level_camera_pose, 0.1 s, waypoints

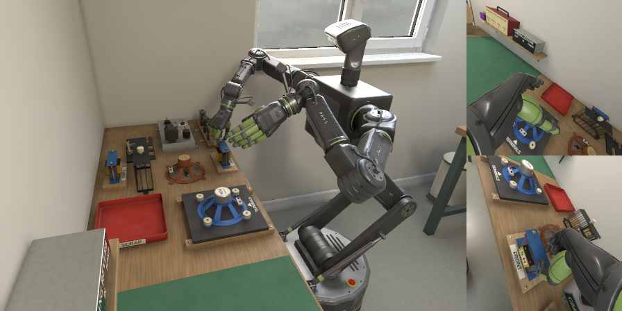R -36 599 1186, 1 100 1, -53 1 -85, 8, tips 18 31 107, 18 63 108, 6 43 74, -10 40 66, -22 39 59. L 22 376 837, -77 56 31, 36 -1 93, 96, tips 15 12 123, 21 -106 124, 4 -106 125, -13 -107 122, -28 -104 102. Base. Camera 698, 1 49 87, 100 -2 0
R491650546501600501447501415008t500500500i500500500m500500500r500500500l500500500 L506594459423556531536499593096t500500500i500500500m500500500r500500500l500500500 B500500500

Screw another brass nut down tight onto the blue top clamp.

R492650545500600500463500407007i500499500 B501500500
